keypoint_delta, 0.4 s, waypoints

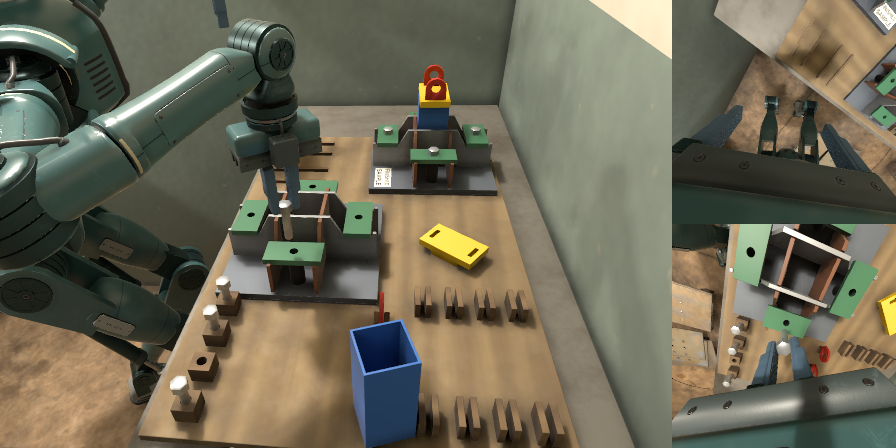R -93 368 547, 0 100 -1, 90 0 43, 18. L -248 222 1025, 0 100 0, 27 0 -96, 110. Base. Camera 549, -3 60 80, 100 5 0

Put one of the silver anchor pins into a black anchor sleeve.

R503520505518500509487499492 L500500500 B500500500
